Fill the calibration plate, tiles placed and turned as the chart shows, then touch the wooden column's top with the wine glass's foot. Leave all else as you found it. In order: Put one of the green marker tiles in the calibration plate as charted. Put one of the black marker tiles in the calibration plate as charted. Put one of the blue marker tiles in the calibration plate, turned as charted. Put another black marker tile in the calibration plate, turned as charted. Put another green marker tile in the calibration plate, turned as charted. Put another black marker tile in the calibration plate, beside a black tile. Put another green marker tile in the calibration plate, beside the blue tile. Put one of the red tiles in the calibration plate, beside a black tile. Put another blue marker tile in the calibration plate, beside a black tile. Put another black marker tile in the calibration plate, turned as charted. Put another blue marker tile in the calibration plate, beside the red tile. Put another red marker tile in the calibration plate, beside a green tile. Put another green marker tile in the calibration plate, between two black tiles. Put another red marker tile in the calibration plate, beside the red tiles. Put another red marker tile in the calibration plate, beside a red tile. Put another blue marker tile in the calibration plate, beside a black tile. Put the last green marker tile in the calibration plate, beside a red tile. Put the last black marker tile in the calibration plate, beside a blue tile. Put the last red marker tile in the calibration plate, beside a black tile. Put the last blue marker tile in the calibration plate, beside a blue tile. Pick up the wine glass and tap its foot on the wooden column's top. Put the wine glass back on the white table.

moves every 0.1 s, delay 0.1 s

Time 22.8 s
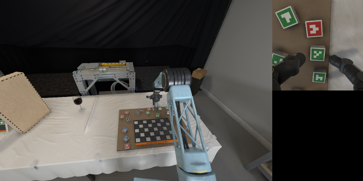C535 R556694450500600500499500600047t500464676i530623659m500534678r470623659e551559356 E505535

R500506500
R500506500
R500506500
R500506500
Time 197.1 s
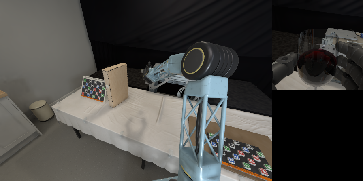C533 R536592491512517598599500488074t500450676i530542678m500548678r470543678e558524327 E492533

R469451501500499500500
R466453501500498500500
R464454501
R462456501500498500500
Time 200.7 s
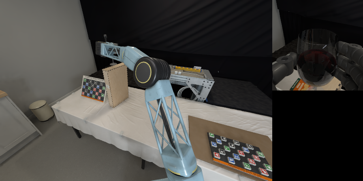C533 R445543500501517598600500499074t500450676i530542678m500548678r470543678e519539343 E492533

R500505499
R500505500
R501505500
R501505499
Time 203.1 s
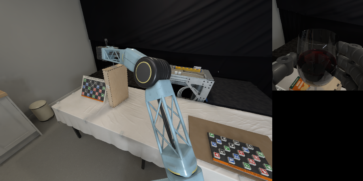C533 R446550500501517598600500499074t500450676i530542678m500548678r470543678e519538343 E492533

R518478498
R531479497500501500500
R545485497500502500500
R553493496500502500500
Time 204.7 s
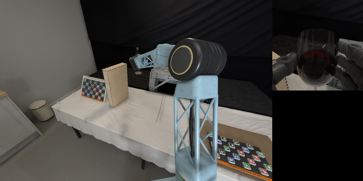C533 R513568494508517598600500491074t500450676i530542678m500548678r470543678e547521324 E492533

R538543497499502500500
R536545497500502500500
R534548497500502500500
R531548498500502500500
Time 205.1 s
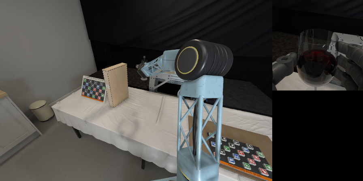C533 R528585493511517598599500489074t500450676i530542678m500548678r470543678e553523327 E492533

R529549498500502500500
R528551498
R526552497500501500500
R523552498500501500500
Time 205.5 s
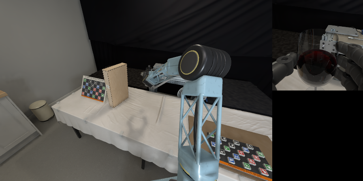C533 R540605492513517598599500487074t500450676i530542678m500548678r470543678e560528334 E492533

R520553498e519522526
R518554498500502500500
R518556498
R514556499
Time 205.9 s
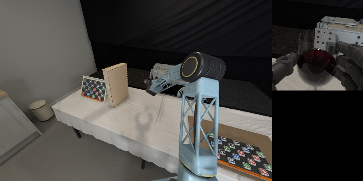C533 R548627491515517597599500485074t500450676i530542678m500548678r470543678e567537344 E492533

R513556499500501500500
R511555498
R507551498500501500500
R505546499
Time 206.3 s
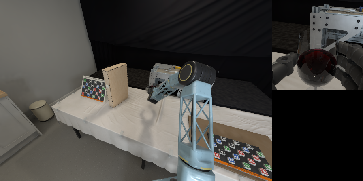C533 R554649491516517597599500484074t500450676i530542678m500548678r470543678e572549355 E492533

R503537500
R502530499
R501522499500501500500
R500517499
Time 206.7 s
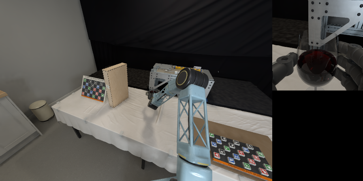C533 R555667491517517597599500483074t500450676i530542678m500548678r470543678e574561365 E492533

R499508500
hold
hold
hold
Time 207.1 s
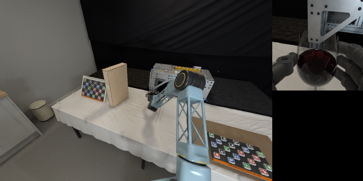C533 R555670491517517597598500482074t500450676i530542678m500548678r470543678e574563366 E492533

hold
R500500500
R500502500
R500504500
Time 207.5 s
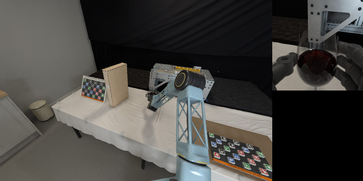C533 R555670491517517597598500482074t500450676i530542678m500548678r470543678e574563366 E492533

R500503499
R500503499
R500503499
R500503500
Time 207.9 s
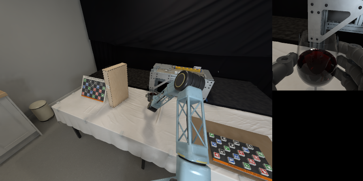C533 R555672491517517597598500482074t500450676i530542678m500548678r470543678e575564367 E492533

R500502500
R500503500
R500499500
hold
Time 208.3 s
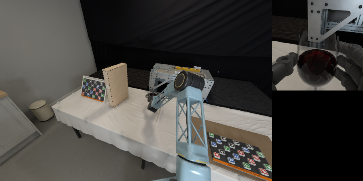C533 R555673491517517597598500482074t500450676i530542678m500548678r470543678e575565367 E492533

hold
hold
hold
hold
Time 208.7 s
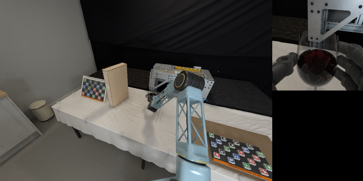C533 R555672491517517597598500482074t500450676i530542678m500548678r470543678e575565367 E492533

R500500499i500494499r500493499
Rt500505500i500497500m500497500r500497500
Rt500499500i500501500m500501500r500501500
R500500500
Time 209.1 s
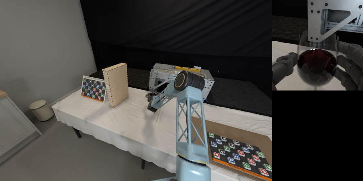C533 R555672491517517597598500482075t500450676i530542678m500548678r470543678e575565367 E492533

Rt500499500i500501500m500501500r500501500
Ri500501500m500501500r500501500
Rt500498500i500502500m500502500r500502500
Rt500494500i500507500m500505500r500507500
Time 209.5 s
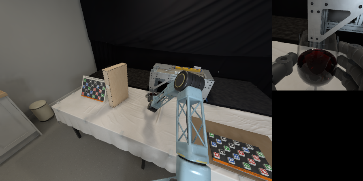C533 R555673491517517597598500482078t500448676i530544678m500549678r470545678e575565367 E492533

Rt500491500i500513500m500508500r500511500
Rt500491500i500513500m500509500r500512500
Rt500495500m500506500
Rm500502500
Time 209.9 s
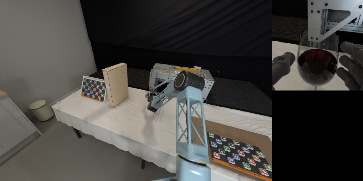C533 R555673491517517597598500482093t500441676i530555678m500557678r470555678e575565367 E492533

Rt500500499i500501500r500501500
R499499494t500497500i500503500m500503500r500504500
R498497486t500493500i500507500m500507500r500507500
R496494475t500490500i500510500m500510500r500510500
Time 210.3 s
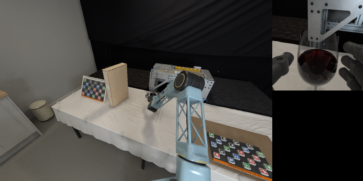C533 R555673490517517597598500482097t500439676i530559678m500559678r470559678e575564367 E492533

R495491467t500491500i500509500m500509500r500509500
R493488459
R492485453
R492482451t500498500
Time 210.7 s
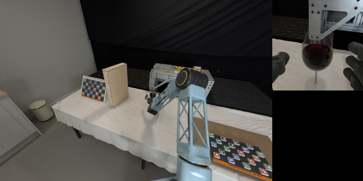C533 R553669478517517597598500483117t500429676i530569678m500570678r470570678e574558362 E492533

R493480452
R494481458
R495483466
R496486475
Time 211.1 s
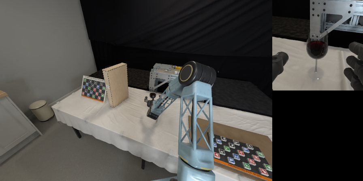C533 R549662459517518597598500483119t500428676i530570678m500570678r470571678e572547354 E492533

R497490482
R498494490
hold
R500499500
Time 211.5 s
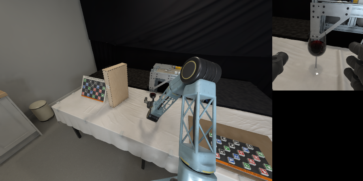C533 R548658451517517597598500482119t500428676i530570678m500570678r470571678e571541348 E492533

hold
hold
hold
hold
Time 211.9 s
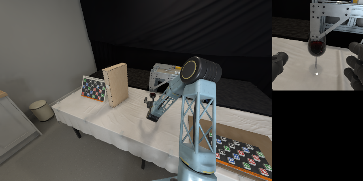C533 R548658451517517597598500482119t500428676i530570678m500570678r470571678e571541348 E492533

hold
hold
hold
hold
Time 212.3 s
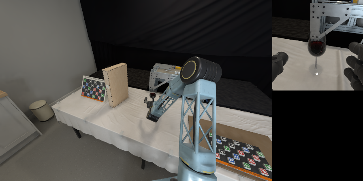C533 R548658451517517597598500482119t500428676i530570678m500570678r470571678e571541348 E492533

hold
hold
hold
hold
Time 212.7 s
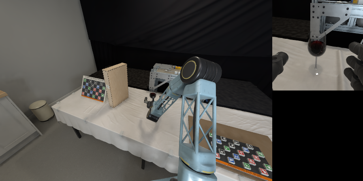C533 R548658451517517597598500482119t500428676i530570678m500570678r470571678e571541348 E492533

hold
hold
hold
hold
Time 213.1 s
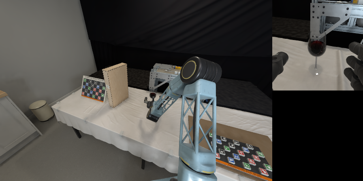C533 R548658451517517597598500482119t500428676i530570678m500570678r470571678e571541348 E492533

done
